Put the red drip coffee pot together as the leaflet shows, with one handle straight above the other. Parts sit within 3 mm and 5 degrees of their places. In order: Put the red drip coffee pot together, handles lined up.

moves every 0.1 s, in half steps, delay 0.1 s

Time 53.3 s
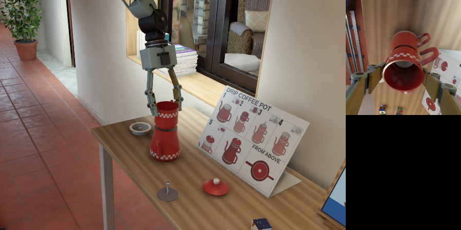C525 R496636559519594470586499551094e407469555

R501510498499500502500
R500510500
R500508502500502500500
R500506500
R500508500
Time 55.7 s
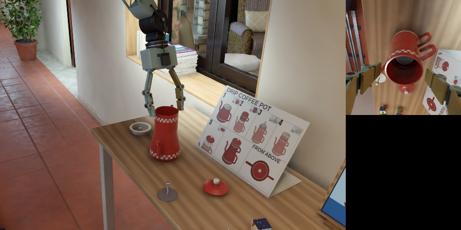C525 R496635558518594470586500552116e407470555

R499448428510482506500
R498476408514472507500
R499502402514466507500
R499512402512466505500
R500520405509466502500
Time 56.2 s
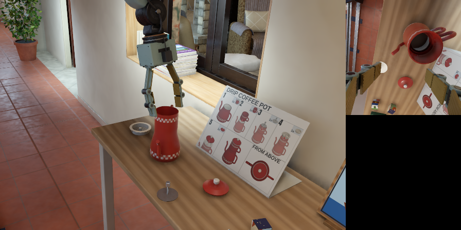C525 R496626537519597484572497569116e400459536

R500526407506466501500
R499534410504464499500
R501542411502464500500
R501550411498464499500
R502556415496462499500
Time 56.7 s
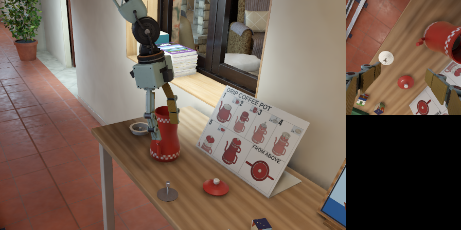C525 R496635513522597496546494589116e403460517

R502564425493462498500
R504572433491462498500
R506574447491468498500
R507576459492478500500
R506570474494488499500
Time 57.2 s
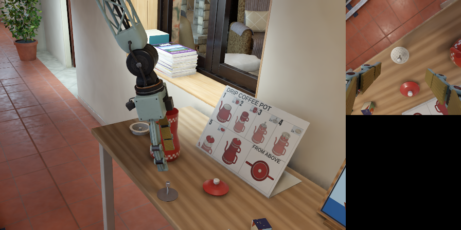C525 R497654495523597499514498599116e414470504

R507560488
R503538495
hold
R500500500
hold
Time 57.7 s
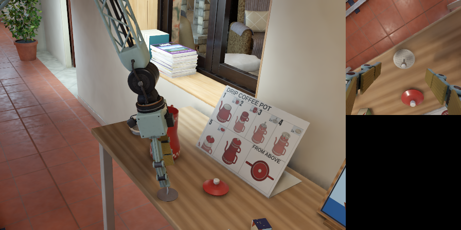C525 R498664493524597497511500599116e423478501

R500502500500500500460
R502510500500500500460
R506522501500500500460
R508532500
R508532500500500500460
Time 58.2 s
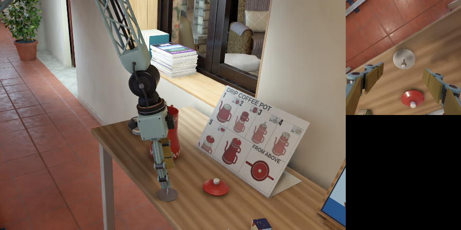C525 R499667493523597497511500599097e424480501

R508526498500500498460
R506520499500500498464
R502512500
hold
hold
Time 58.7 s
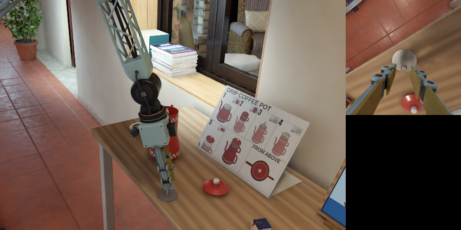C525 R500673492524597497511500599040e429485500

R500498500500498500460
hold
R500500500500500500500
hold
hold
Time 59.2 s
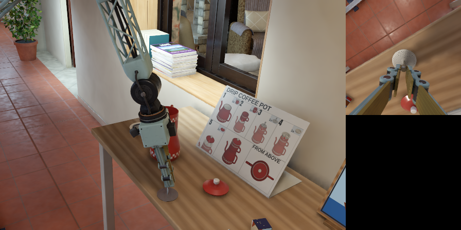C525 R500673493524597497510500599014e429485500

R500488500
R500470500
R499442502
R499422506
R499404515500498502500
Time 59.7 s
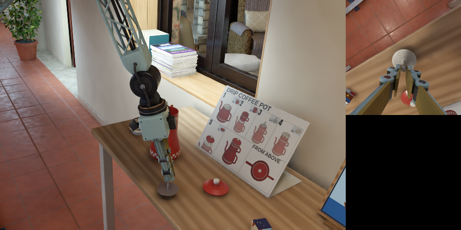C525 R500664493525597497510500599014e425480501

R499400523500496502500
R500400533500496502500
R500402543500494502500
R499406554500492502500
R499412562500490502500
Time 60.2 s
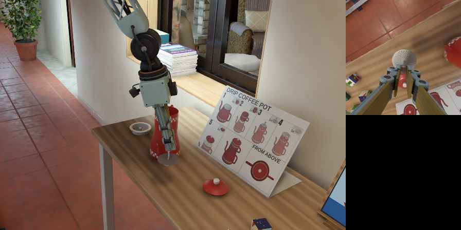C525 R500638501524597498507500600014e409464506

R498422575502488501500
R498432583502488501500
R497442591502486500500
R497452597502484500500
R496462602502484501500
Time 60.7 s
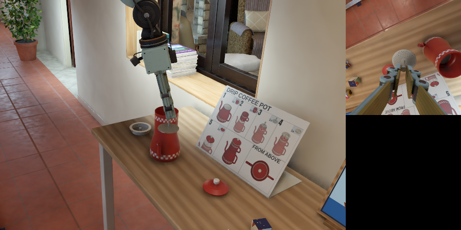C525 R499619522524597500496501600014e396454517

R495472606502484501500
R495486606502484501500
R496496602502484500500
R497508589504486501500
R497518573504488501500
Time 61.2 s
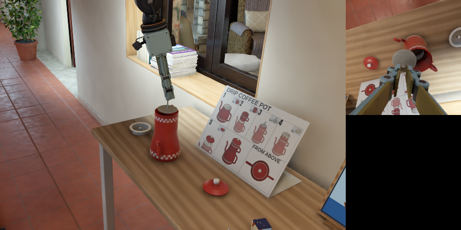C525 R498614549524597503482502598014e392452529

R498524552
R497528532502496500500
R498522517502496500500
hold
hold
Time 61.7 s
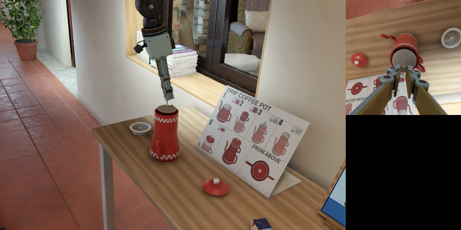C525 R497620559523597505477500597014e395455535

R500502498
R500516500
R500532500
R500544500
R502550500
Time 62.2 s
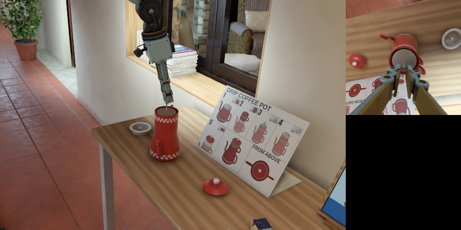C525 R497624559523597506477500597014e397457535

R500548500
R500548500
R500540500
R500534500
R498528500
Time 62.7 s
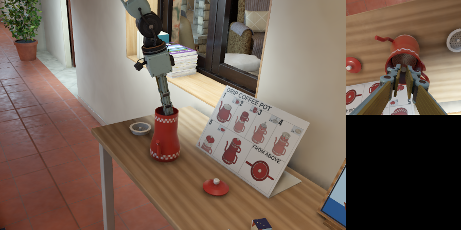C525 R497636559523597506477500597014e404463537

R500522500
R500514500
R500510500
R500508500
R500506500
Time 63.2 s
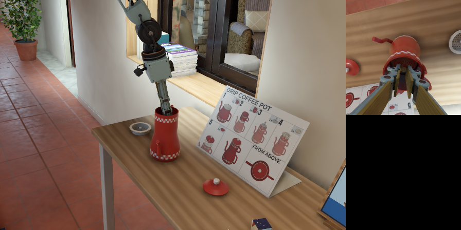C525 R497641559523597506477500597014e407465538

R500504500
hold
hold
R500502500502502500510
R500502500502502500508
R500502500500500500500
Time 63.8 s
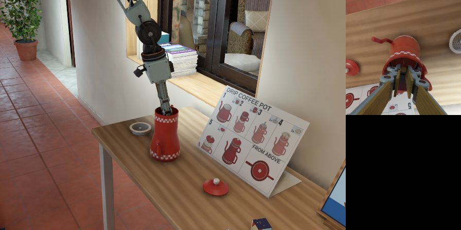C525 R497642559523597506478499597016e408466538

hold
hold
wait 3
R500476500
R498450500
R493422506500498500500
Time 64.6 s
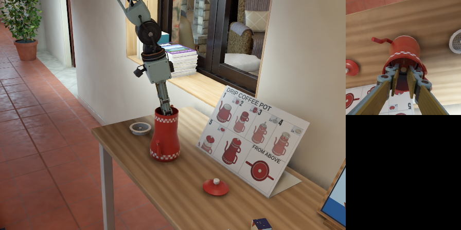C525 R497641559523597506477500597022e407465538

R486416518
R465436543500492500500
R446466567500488498500
R437504581501486498500
R434526584501486498500
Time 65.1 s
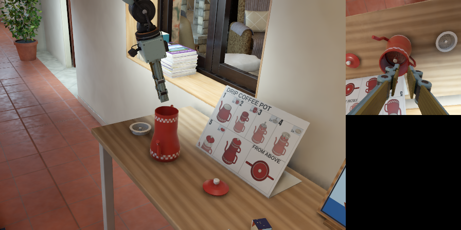C525 R490624567524597507472500596022e393455539

R437544579502486500500
R440554576502486500500
R446562573502486500500
R447568570504486499500
R452578565504486499500
